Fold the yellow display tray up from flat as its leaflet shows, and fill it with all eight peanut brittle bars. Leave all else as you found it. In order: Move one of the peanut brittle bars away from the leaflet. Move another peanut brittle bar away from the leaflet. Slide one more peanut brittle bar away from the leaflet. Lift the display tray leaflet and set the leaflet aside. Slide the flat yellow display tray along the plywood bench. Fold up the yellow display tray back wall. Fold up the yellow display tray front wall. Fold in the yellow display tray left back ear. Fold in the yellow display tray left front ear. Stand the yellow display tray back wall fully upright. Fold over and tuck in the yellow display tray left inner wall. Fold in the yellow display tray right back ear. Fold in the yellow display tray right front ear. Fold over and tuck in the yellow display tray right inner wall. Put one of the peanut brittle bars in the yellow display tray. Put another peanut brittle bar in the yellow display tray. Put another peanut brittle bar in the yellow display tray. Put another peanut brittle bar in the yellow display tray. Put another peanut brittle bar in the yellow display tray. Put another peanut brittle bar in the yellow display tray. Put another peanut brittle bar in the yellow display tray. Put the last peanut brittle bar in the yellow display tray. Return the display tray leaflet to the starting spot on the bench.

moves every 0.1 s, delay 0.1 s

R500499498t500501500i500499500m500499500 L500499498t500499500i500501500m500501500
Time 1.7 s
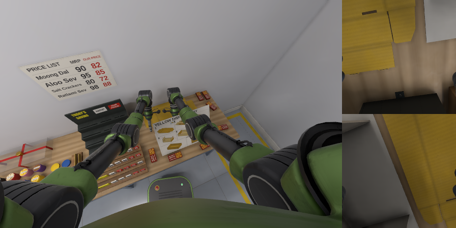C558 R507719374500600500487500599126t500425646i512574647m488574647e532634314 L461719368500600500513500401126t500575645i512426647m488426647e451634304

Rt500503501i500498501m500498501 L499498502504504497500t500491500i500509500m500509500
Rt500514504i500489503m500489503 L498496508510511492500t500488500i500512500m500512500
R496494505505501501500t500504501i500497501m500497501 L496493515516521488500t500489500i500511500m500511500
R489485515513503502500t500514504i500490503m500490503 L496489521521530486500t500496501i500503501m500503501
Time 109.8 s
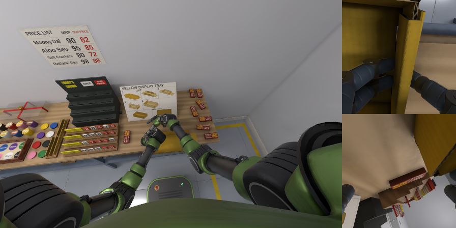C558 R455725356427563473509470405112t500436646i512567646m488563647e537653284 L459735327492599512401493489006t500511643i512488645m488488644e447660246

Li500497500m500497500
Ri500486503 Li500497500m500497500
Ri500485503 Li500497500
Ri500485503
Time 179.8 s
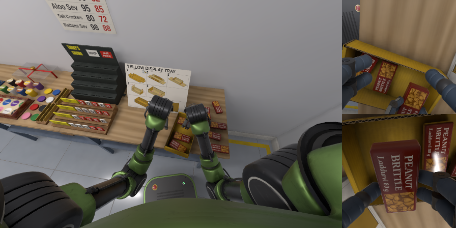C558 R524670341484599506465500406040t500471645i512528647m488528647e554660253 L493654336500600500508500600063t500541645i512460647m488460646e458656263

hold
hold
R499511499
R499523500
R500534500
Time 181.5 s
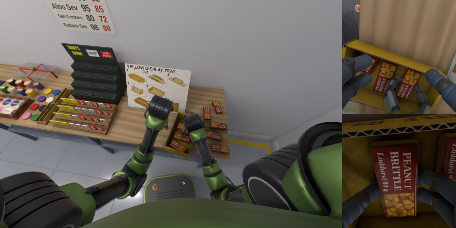C558 R524690341484598506466500406040t500470645i512528647m488527646e558660244 L493655336500600500508500600063t500541645i512460647m488460646e458656263

R500468499t500498500i500503500m500502500
R500449500t500497500i500504500m500503500
R502441501501502500500t500496500i500504500m500504500
R512445508504512501500t500489500i500512500m500512500
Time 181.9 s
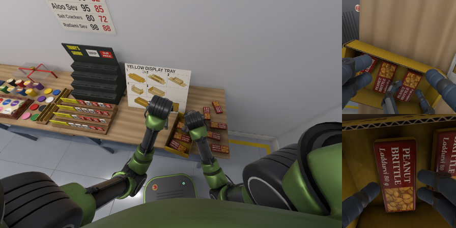C558 R524682341484599506466500406045t500468646i512530647m488529646e557660247 L493654336500600500508500600063t500541645i512460647m488460646e458656263

R525456517507524502500
R538470526508536503500
R546481532508543504500m500504500
R551491536505548504500
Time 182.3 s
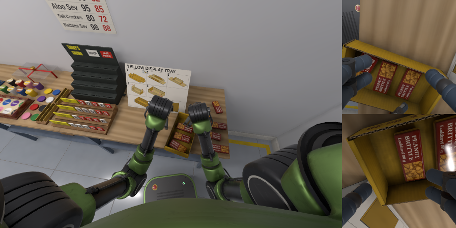C558 R531667347484597516446505416066t500458646i512541647m488540646e554660254 L493654336500600500508500600063t500541645i512460647m488460646e459656263

R553497538502550504500
R553503540498550503500
R552508539495549503500
R547517536492545501500
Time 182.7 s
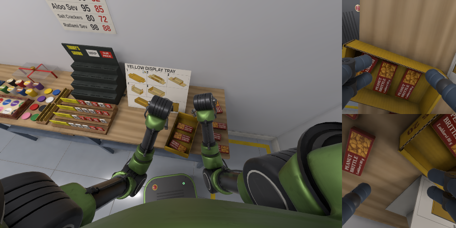C558 R548665359491596526410503457068t500457646i512542647m488542647e551659267 L493654336500600500508500600063t500541645i512460647m488460646e458656263

R539526530491538500500
R526536519493525500500
R513539509
R505529502
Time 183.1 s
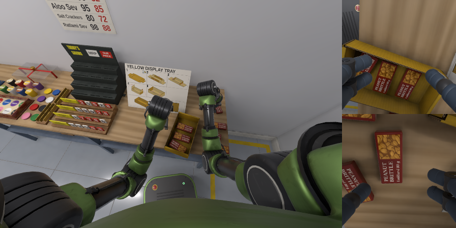C558 R562673370500598519400500501068t500457646i512542647m488542647e551656282 L493655335500600500508500600063t500541645i512460647m488460646e458656262

R500516499
hold
R499501499
hold
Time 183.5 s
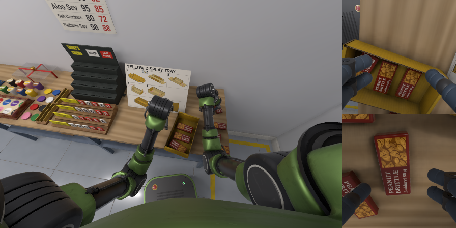C558 R563681371501598518400500505068t500457646i512542647m488542647e552656281 L493654335500600500508500600063t500541645i512460647m488460646e458656263

hold
R502513497t500505500i500495500m500495500
R505525496499500500500
R505531496t500505500i500495500m500495500
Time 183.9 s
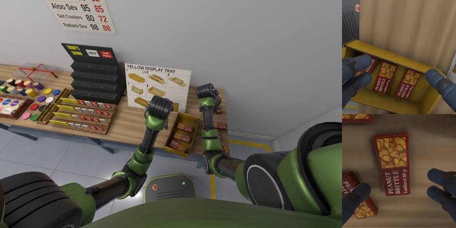C558 R563681371501598518400500505066t500458646i512541647m488541647e552656280 L493654335500600500508500600063t500541645i512460647m488460646e458656262

R503526498t500505500i500495500m500495500
R501517499t500505500i500495500m500495500
Rt500505500i500495500m500495500
Rt500505500i500495500m500495500
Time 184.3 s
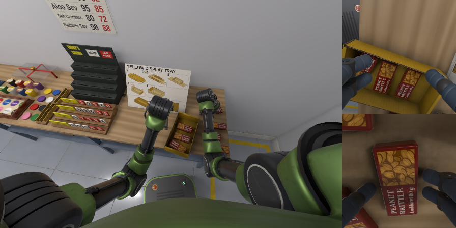C558 R564691370501599517400500505053t500464646i512535647m488535647e552657278 L493654335500600500508500600063t500541645i512460647m488460646e458656262

Rt500505500i500495500m500495500
R500501499500500499500t500505500i500495500m500495500
Rt500505500i500495500m500495500
Rt500500499i500495500m500499500
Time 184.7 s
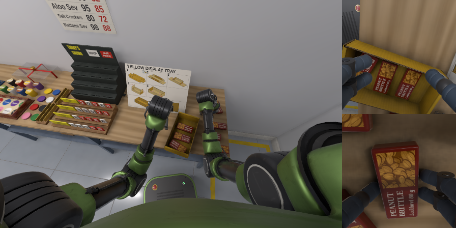C558 R564691370501599517400500505045t500470646i512533647m488530647e553657278 L493654335500600500508500600063t500541645i512460647m488460646e459656263

Ri500495500
Ri500495500
R500498499
R500483499t500500501i500495500
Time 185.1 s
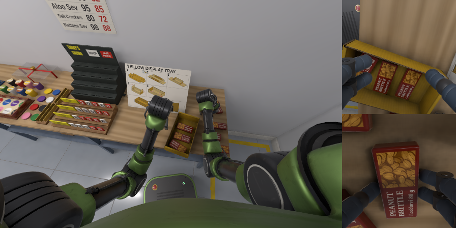C558 R564691370501599517400500505045t500469645i512532647m488529647e552657278 L493654335500600500508500600063t500541645i512460647m488460646e459656263

R500465499i500495500
R499447499t500502500i500498500m500497500
R495440497501498500500t500508498i500494498m500493498
R480444489504490501500t500513496i500491497m500489497
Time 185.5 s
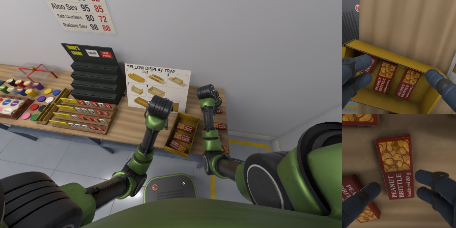C558 R564680370501599517400500505041t500470646i512527647m488528647e552656280 L493654335500600500508500600063t500541645i512460647m488460646e458656262

R464454479508481501500t500504500i500495500m500495500
R448468467510473501500t500502501i500498501m500498501
R439479457510467500500t500500502i500498502m500498502
R435487449508463499500t500503501i500496501m500497501
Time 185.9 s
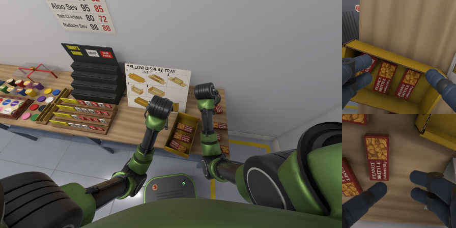C558 R552665363496597525401500483027t500477645i512521646m488521646e550657276 L493654335500600500508500600063t500541645i512460647m488460646e458656262

R437493444506461497500t500504500i500495500m500496500
R441499440503459496500t500504500i500494500m500495500
R446504436500458495500t500504500i500494500m500495500
R452509433497458495500t500504500i500495500m500495500
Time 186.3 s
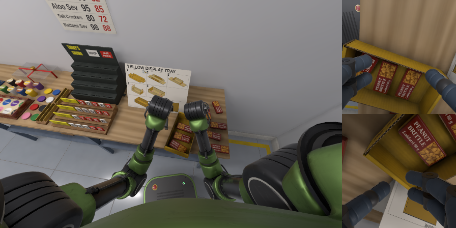C558 R531663345487595527418506442018t500481645i512515647m488516647e553660257 L493654335500600500508500600063t500541645i512460647m488460646e459656263

R457513431493458495500t500504500i500494500m500495500
R466515437491462495500t500504500i500494500m500495500
R475515447489468496500t500504500i500494500m500495500
R485511465492479498500t500504501i500494500m500494500
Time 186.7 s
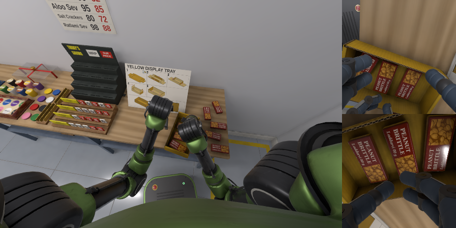C558 R518667324484598514453505412007t500486645i512509647m488511647e562659243 L493654336500600500508500600063t500541645i512460647m488460646e458656263

R493506482495489499500t500504501m500494500
Rt500505500
Rm500499499
Rt500506497i500496498m500495498
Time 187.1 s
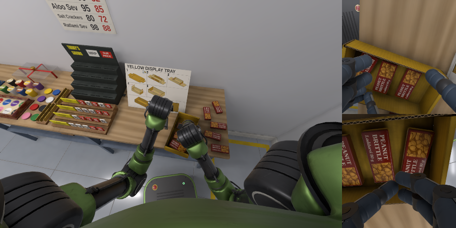C558 R515669317484599506466501406000t500491646i512504647m488505647e566658240 L493654336500600500508500600063t500541645i512460647m488460646e458656263

Rt500510495i500492496m500492496
Rt500512494i500490495m500490496
Rt500505498i500496498m500496498
R500501499t500500501i500499500m500499500
hold
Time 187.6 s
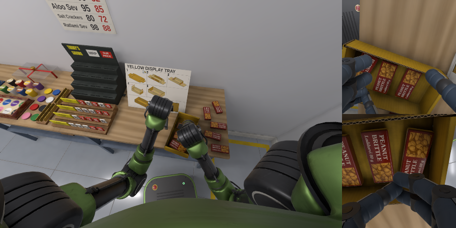C558 R515670317484599506466500406000t500495644i512502646m488502645e566658240 L493654336500600500508500600063t500541645i512460647m488460646e458656263

Rt500501500m500499500
Rt500501499i500499499
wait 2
Rt500502499
R502498505501503500500t500498500i500502500m500502500 L494500503500496500500
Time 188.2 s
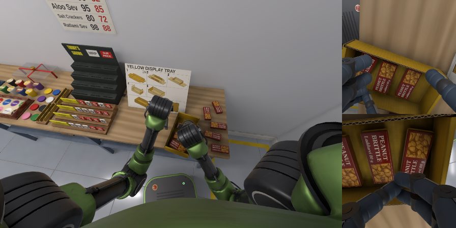C558 R515670317484599506466500406000t500494645i512503646m488503646e566658240 L493654336500600500508500600063t500541645i512460647m488460646e458656263

R506496516504509501500t500484502i500517502m500517502 L484500512500489500500
R512494529506516502500t500474502i500532501m500532501 L474500519500483500500
R518492540507523502500t500471501i500535500m500535500 L469500524500479500500
R525491548507528502500t500477499 L472499520500482500500
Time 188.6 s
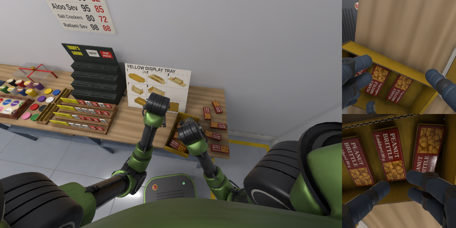C558 R518669323484598512455503411031t500475647i512524648m488523648e564659241 L488655340501600499496501600063t500541645i512460647m488460646e458656265

R530491552506531503500t500486499 L482499512501488501500
R535493552504532503500
R539495551501532503500 L498499500
R543497549499531502500 L500499499500500500500
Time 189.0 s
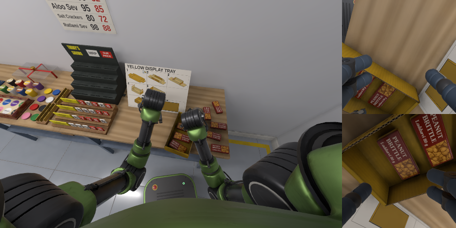C558 R528666341486597522427505432067t500457646i512541647m488541647e556660250 L482655344500600500482500598063t500541645i512460647m488460646e458655267

R546498547497531502500
R548500544495530501500
R551502541494530501500
R552505537492529500500
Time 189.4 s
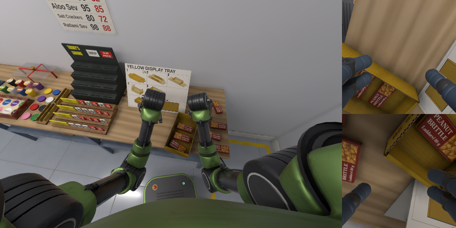C558 R543666357492597522408501461068t500457646i512542647m488542647e551659265 L482655344500600500483500598063t500541645i512460647m488460646e458655267

R552508533491528499500
R547513528490524498500
R539521521491520498500
R527528514493514498500
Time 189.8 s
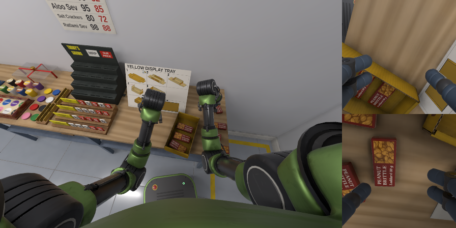C558 R560670368498599513400499491068t500457646i512542647m488542647e551656281 L482655344500600500483500598063t500541645i512460647m488460646e457655267

R515533506
R506528501
R501518499
hold
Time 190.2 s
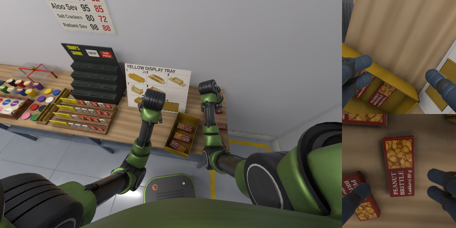C558 R565679370500600508400500500068t500457646i512542647m488542647e552655285 L482655344500600500483500598063t500541645i512460647m488460646e457655267

hold
hold
hold
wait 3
R500498499
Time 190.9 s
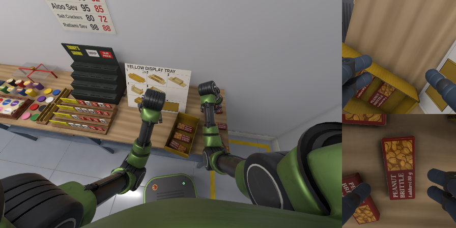C558 R565681370500600508400500500068t500457646i512542647m488542647e552655284 L482655344500600500483500598063t500541645i512460647m488460646e457655267

hold
hold
R499513499500501500500t500505500i500495500m500495500
R497525498
R497531498t500505500i500495500m500495500
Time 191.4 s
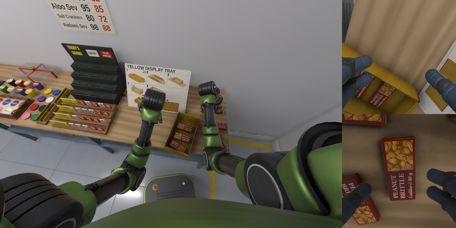C558 R565683370500600508400500501064t500459646i512540647m488540647e552655284 L482655344500600500483500598063t500541645i512460647m488460646e457655267

R498526498t500505500i500495500m500495500
R499517499t500505500i500495500m500495500
R500508499501501500500t500505500i500495500m500495500
Rt500505500i500495500m500495500
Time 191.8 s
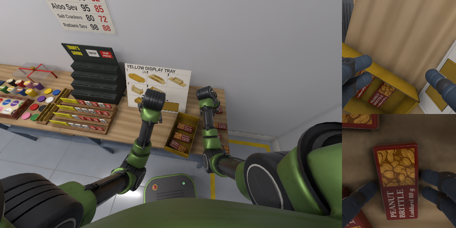C558 R565691370500600508400500501053t500464646i512535647m488535647e552656282 L482655344500600500483500598063t500541645i512460647m488460646e457655267

R500500499t500505500i500495500m500495500
Rt500506500i500495500m500495500
Rt500506500i500495500m500495500
Rt500501500i500499500m500499500
Rt500505498i500496499m500495499
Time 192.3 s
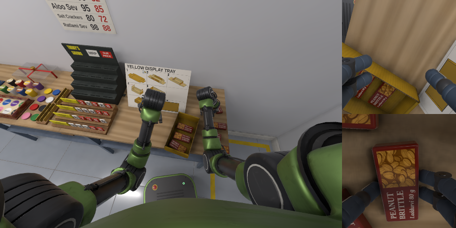C558 R565691370500600509400500502043t500470646i512530647m488530647e552656282 L482655344500600500483500598063t500541645i512460647m488460646e457655267

Rt500511497i500492498m500491498
R500497499t500514496i500489498m500489497
R500482499m500489497
R499465499t500513496i500489498m500488497
R499448499
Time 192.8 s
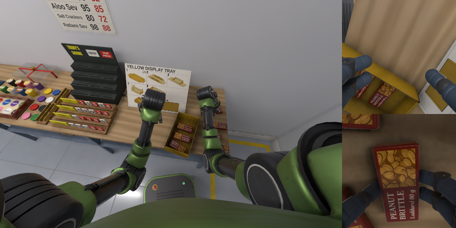C558 R565689370500600509400500502040t500472645i512529647m488529647e552656282 L482655344500600500483500598063t500541645i512460647m488460646e457655267

R496440496501498500500
R486443484503490500500
R474451471506481500500
R461466455507472499500
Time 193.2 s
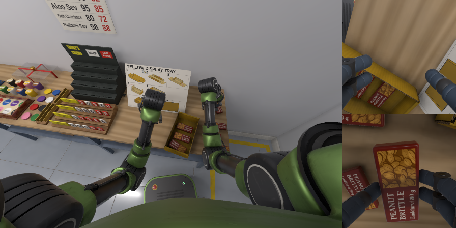C558 R562670368500599511400500496040t500472645i512529647m488529647e552655285 L482655344500600500483500598063t500541645i512460647m488460646e457655267

R451477445508465499500
R446487440507462498500
R444494438505460497500
R444500439502460497500
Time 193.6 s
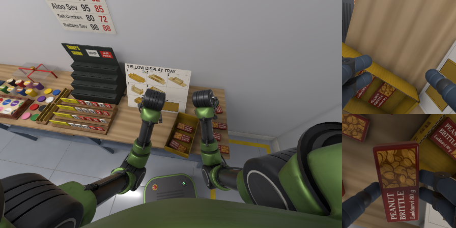C558 R549663353496598518407503464040t500472645i512529647m488529647e551659268 L482654344500600500483500598063t500541645i512460647m488460646e458655267

R443505439499459496500
R443510440496459496500
R445514441493460496500
R451515447491465497500
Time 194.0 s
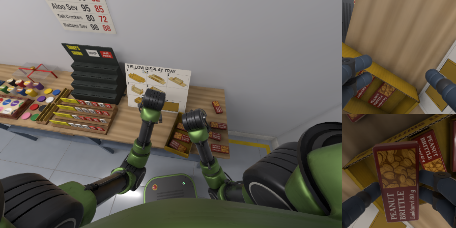C558 R528665331493599515438507422040t500472645i512529647m488529647e557660249 L482655344500600500483500598063t500541645i512460647m488460646e457655267

R460514457491471498500
R474510472493481499500
hold
hold
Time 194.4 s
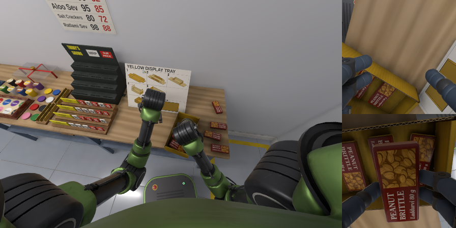C558 R516669318493600504464501407040t500472645i512529647m488529647e563659244 L482655344500600500483500598063t500541645i512460647m488460646e458655268

R498501498
R499500499500500501500
hold
hold
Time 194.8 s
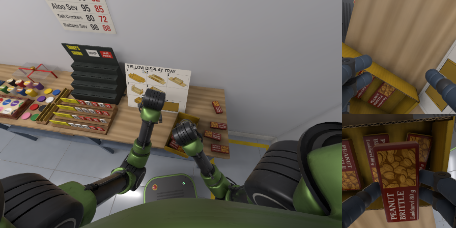C558 R515669317492600503466500406040t500472645i512529647m488529647e563659244 L482655344500600500483500598063t500541645i512460647m488460646e457655267

R500513500
R500526500
R500536500
R500537499
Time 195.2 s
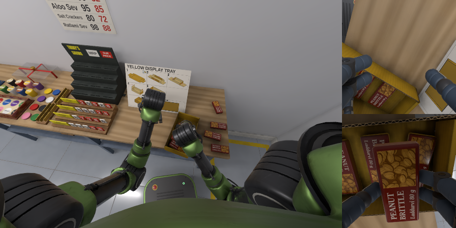C558 R515673317492600503466500406040t500472645i512529647m488529647e564659243 L482655344500600500483500598063t500541645i512460647m488460646e458655267

R500532499
R500525499
R500515499
hold
